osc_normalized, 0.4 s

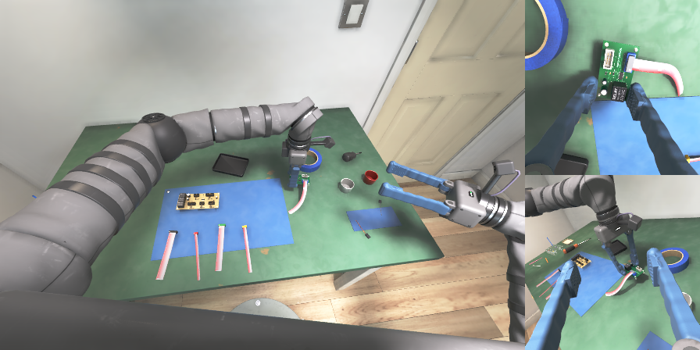R 419 -275 224, 48 87 -12, 85 -49 -20, 87. L 537 -60 49, -1 -1 -100, -100 1 1, 38. Camera 95 6 620, 61 5 -79, 9 -100 0

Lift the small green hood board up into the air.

[0.299, 0.277, 0.028, -0.265, -0.074, -0.069, 0.32, -0.023, -0.078, 0.207, -0.146, 0.166, 0.351, 1.00]
